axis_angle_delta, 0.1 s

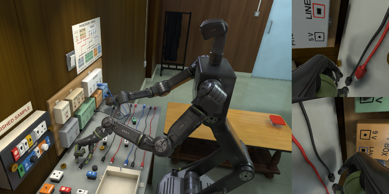R 629 -159 30, 2 -74 -67, 100 3 -1, 13, tips 15 27 125, 15 67 125, 6 43 74, -10 40 66, -22 39 60. L 616 397 29, -1 70 -71, -100 -1 0, 13, tips 15 -27 124, 15 -67 125, 6 -43 75, -10 -41 66, -21 -39 60. Base. Camera 215 1097 794, 13 -88 -46, -98 -17 5

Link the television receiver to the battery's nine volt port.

right position: 0.1 0.0 -1.2; rotation: -0.01 -0.01 1.00 0.9; gripper: 1.3; thumb: 0.0 0.0 -0.1; index: 0.0 0.0 0.0; middle: 0.0 0.0 0.0; ring: 0.0 -0.1 -0.1; little: 0.0 0.0 0.0
left position: 0.0 0.1 -1.1; rotation: -0.14 0.21 0.97 0.3; gripper: 1.3; thumb: 0.0 0.0 0.0; index: 0.0 0.0 0.0; middle: 0.0 0.0 0.0; ring: 0.0 0.0 0.0; little: 0.0 0.0 0.0
